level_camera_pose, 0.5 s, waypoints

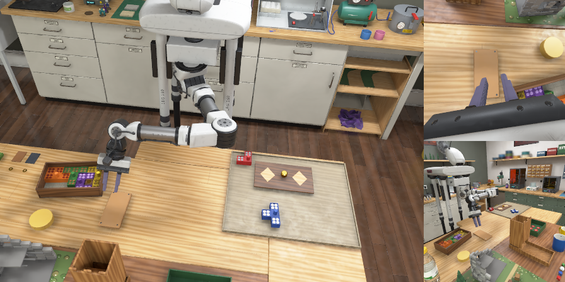R -333 1039 849, -18 88 -44, -97 -22 -4, 30. Base. Camera 1137, 2 68 73, 100 -3 0
R417760462482588456403478496030 B500500500

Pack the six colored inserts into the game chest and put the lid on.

R466760461493588453423465446030
